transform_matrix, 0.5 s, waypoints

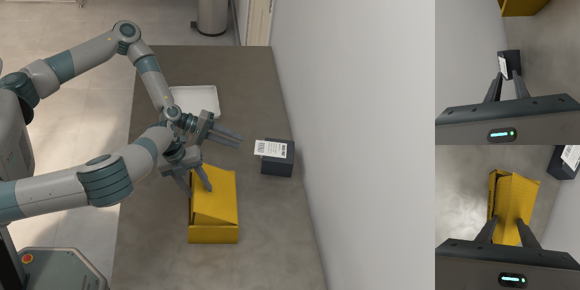R 661 -5 127, 42 0 -91, 91 1 42, 57. L 799 258 92, 94 -14 -31, -31 3 -95, 30. Base. Camera 658 -1040 1316, 4 72 -69, 100 -1 4
right matrix: -0.008 0.909 0.417 0.661 1.000 0.010 -0.002 -0.005 -0.006 0.417 -0.909 0.127; gripper: 0.057
left matrix: -0.144 -0.314 0.939 0.799 -0.989 0.027 -0.143 0.258 0.020 -0.949 -0.314 0.092; gripper: 0.030
base: 0.000 0.000 0.000

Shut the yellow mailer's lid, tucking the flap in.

right matrix: -0.010 0.910 0.415 0.662 1.000 0.011 -0.001 -0.004 -0.005 0.415 -0.910 0.126; gripper: 0.056
left matrix: -0.153 -0.308 0.939 0.806 -0.988 0.049 -0.145 0.258 -0.001 -0.950 -0.311 0.090
